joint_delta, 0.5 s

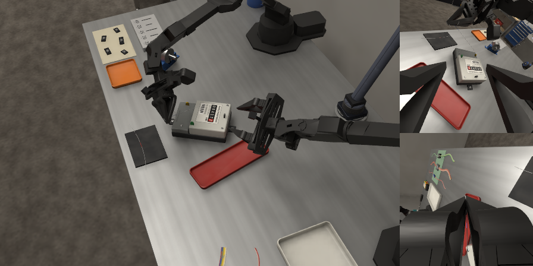R joints 28 46 50 54 62 164, 556 -40 149, 3 82 -56, 47 -51 -72, 0. L joints 50 4 114 123 4 84, 388 58 196, 53 -73 -43, -59 -69 43, 55. Camera 629 736 992, -13 -63 -76, -96 26 -5

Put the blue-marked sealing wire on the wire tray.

R494504501534502522500 L556616348413342787496
